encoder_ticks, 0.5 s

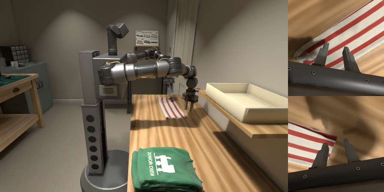R joints 99 -2 -116 61 -71 21 -63, 614 -56 72, -1 1 -100, 61 -79 -2, 37. L joints 105 42 -107 117 -64 -5 -55, 523 222 115, 25 -20 -95, -64 -77 -1, 34. Torso joints 678. Base. Camera 278 -1145 566, 0 94 -34, 100 1 2
3179,2028,731,2741,1243,2292,1327,37,3237,2523,829,3385,1323,1994,1421,34,678,0,0,2048

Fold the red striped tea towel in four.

3174,2041,752,2784,1234,2261,1548,37,3252,2249,802,3510,1249,1811,2045,34,678,0,0,2048
